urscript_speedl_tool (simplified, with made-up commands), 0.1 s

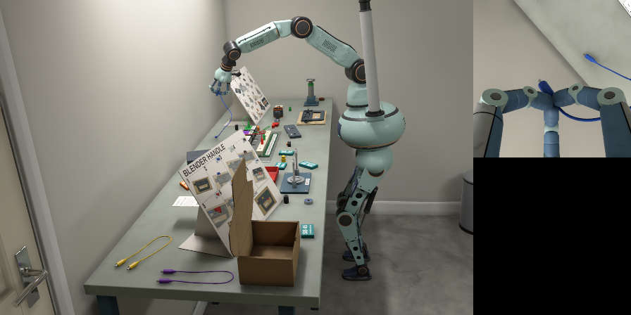R -143 532 2431, -37 87 33, -4 33 -94, 2, tips 0 -8 129, 10 4 132, -8 4 132. Base. Camera 1629, -3 34 94, 100 9 0

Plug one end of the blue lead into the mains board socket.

speedl(in_tool([0.000, 0.000, 0.000, 0.00, 0.00, 0.00]), a=5)
rq_move(255)
set_thumb([0.000, 0.000, 0.000])
set_index([0.000, 0.000, 0.000])
set_middle([0.009, 0.000, 0.001])
set_base([0.000, 0.000, 0.00])
